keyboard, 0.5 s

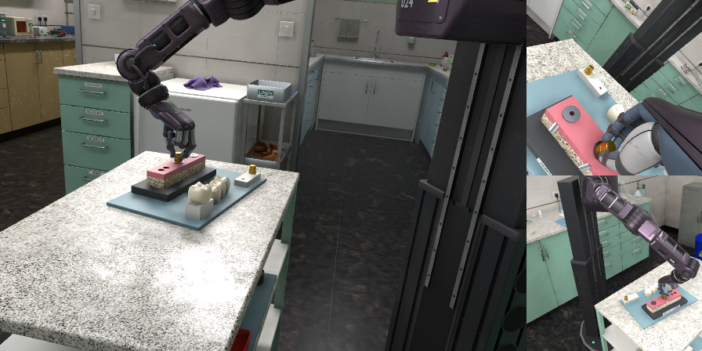R -161 282 921, -2 100 0, 98 2 -20, 8, tips 13 28 104, 20 49 105, 5 49 105, -9 34 53, -18 33 49. Base. Camera 360, 3 32 95, 100 -8 0

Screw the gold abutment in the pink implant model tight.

> d1 w1 e52 x8 thumb 0 3 -1 index 0 -2 0 middle -1 -3 -1 ring 0 0 -3 little 0 0 -3
